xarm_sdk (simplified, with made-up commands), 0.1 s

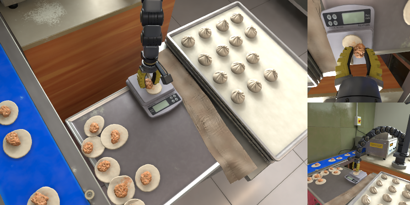R 263 506 73, 3 18 -98, 98 -21 0, 27. Camera 577 818 761, -36 -31 -88, -81 57 13
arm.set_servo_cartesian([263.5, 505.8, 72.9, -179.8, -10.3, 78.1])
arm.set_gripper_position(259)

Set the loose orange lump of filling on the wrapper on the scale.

arm.set_servo_cartesian([245.2, 507.6, 65.1, -179.7, -10.1, 79.0])
arm.set_gripper_position(236)
